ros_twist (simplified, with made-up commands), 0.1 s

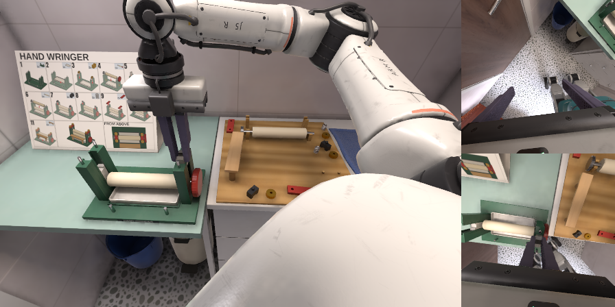R 431 -235 1029, 0 0 -100, -77 -64 0, 15. L 335 286 1176, 0 0 -100, 0 -100 0, 128. Base. Head -48 42. Camera 126 -62 1332, 50 -55 -67, -74 -67 0

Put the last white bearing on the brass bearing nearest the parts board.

right_twist: {linear: {x: 0.000, y: 0.000, z: 0.000}, angular: {x: 0.00, y: 0.00, z: 0.00}}
right_gripper: {position: 0.026}
left_twist: {linear: {x: 0.000, y: 0.000, z: 0.000}, angular: {x: 0.00, y: 0.00, z: 0.00}}
left_gripper: {position: 0.128}
cmd_vel: {linear: {x: 0.000, y: 0.000}, angular: {z: 0.00}}
head: {pan: 0.00, tilt: 0.00}
